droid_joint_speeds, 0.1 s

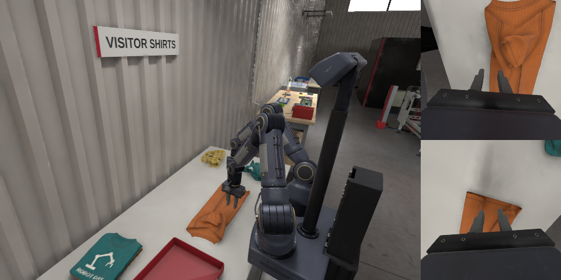R joints -6 44 -24 95 -4 40 49, 490 -290 113, -1 1 -100, -84 -54 0, 30. L joints -62 54 -33 114 19 32 112, 345 -9 123, 0 1 -100, 100 4 0, 30. Torso joints 591. Base. Camera -94 853 889, 52 -76 -39, -81 -58 4

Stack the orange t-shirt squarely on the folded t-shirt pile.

[0.19, 0.09, 0.23, -0.27, -0.11, 0.23, -0.55, 0.73, -0.14, 0.20, 0.13, -0.34, -0.18, 0.14, -0.17, 0.72, 0.000, 0.000, 0.000, 0.00]
